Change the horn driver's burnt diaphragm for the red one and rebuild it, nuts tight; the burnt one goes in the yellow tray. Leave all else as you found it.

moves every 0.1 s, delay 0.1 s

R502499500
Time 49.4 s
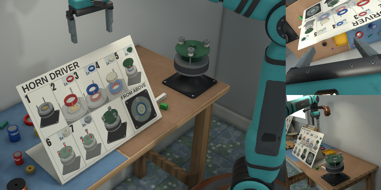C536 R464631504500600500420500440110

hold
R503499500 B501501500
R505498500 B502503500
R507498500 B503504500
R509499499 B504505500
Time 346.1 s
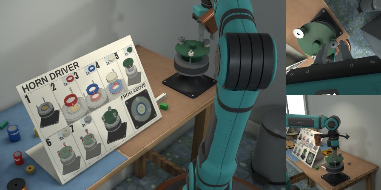C536 R561662561500600500594500533036

R479488505500473500500
R465495508500457500500
R455498511500445500500
R448499513500436500500
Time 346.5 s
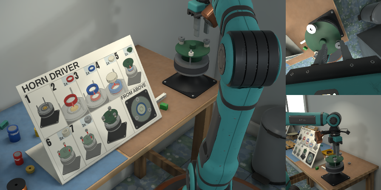C536 R554658562500600500580500559036

R445499514500432500500
R443499514500430501500
R443500514500429501500
R442506514500429501500
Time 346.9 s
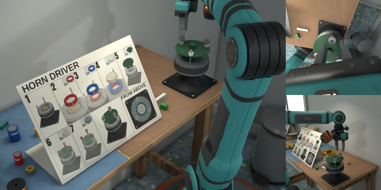C536 R538658567501600500521500598036

R443515514500429501500
R442533514500430501500
R443550514500430501500
R442566514500430501500
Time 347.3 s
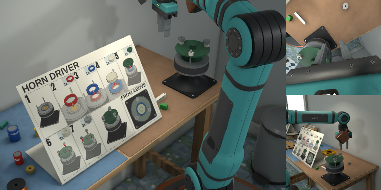C536 R520664572500600500448500586036

R443575514500430501500
R446578512500434501500
R452575511500440501500
R463562508501454501500
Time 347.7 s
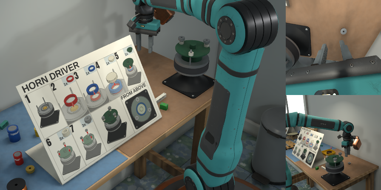C536 R503686577501600499404501529036

R475546505501469501500
R487527502501483501500
R494514501
R498505500500497501500
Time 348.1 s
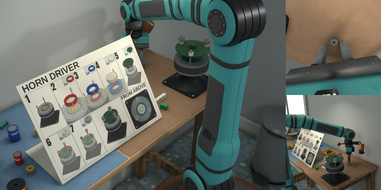C536 R495701579501600500400501495036

hold
hold
hold
R501504499
R501509499
